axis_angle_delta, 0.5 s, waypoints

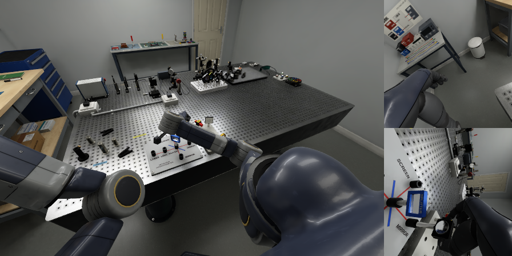R 534 -351 126, -12 -62 -78, 98 -20 1, 22, tips 15 20 124, 16 70 125, 7 45 63, -10 43 56, -22 42 51. L 424 254 334, 5 -6 -100, -11 -99 5, 96, tips 15 12 123, 21 -106 124, 4 -106 125, -13 -107 122, -28 -104 102. Base. Head -36 42. Camera 102 -51 607, 60 -44 -67, -59 -80 0

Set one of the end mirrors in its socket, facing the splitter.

right position: 0.2 -0.2 -1.1; gripper: 0.6; thumb: 0.2 1.7 -0.3; index: 0.2 -1.8 -0.5; middle: 0.0 0.0 0.0; ring: 0.0 -0.1 0.1; little: 0.0 0.0 0.0
left position: 0.0 0.0 0.0; rotation: -0.54 -0.84 -0.08 0.1
base: 0.0 0.0 0.0
